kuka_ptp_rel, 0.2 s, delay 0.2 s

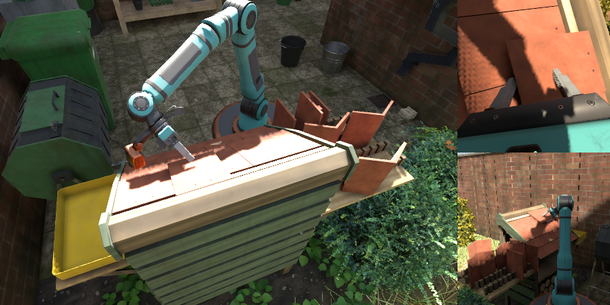R joints 6 13 93 54 83 12, 786 101 964, 4 81 -59, 49 50 72, 75. Base. Camera 1204 502 1630, -57 -34 -75, -51 86 0

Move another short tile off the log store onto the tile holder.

PTP_REL {A1 1.27, A2 -0.97, A3 3.24, A4 6.70, A5 -0.99, A6 -7.40}
GRIP(71.6)
